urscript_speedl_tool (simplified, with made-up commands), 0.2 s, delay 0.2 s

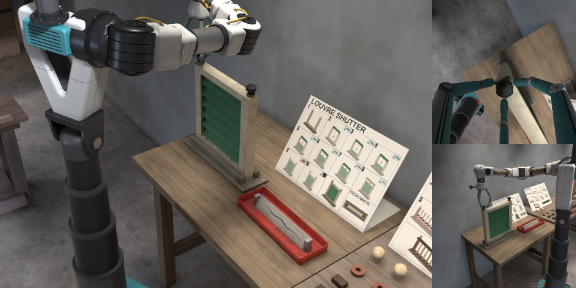R -51 824 1774, -1 100 0, 91 1 -41, 43, tips 0 -28 199, 24 14 199, -24 14 199. Base. Camera 1206, 0 56 83, 100 0 0

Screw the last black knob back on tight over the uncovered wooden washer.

speedl(in_tool([-0.002, 0.001, 0.001, 0.02, -0.01, -1.95]), a=5)
rq_move(193)
set_thumb([0.000, 0.000, 0.000])
set_index([0.000, 0.000, 0.000])
set_middle([0.000, 0.000, 0.000])
set_base([0.000, 0.000, 0.00])
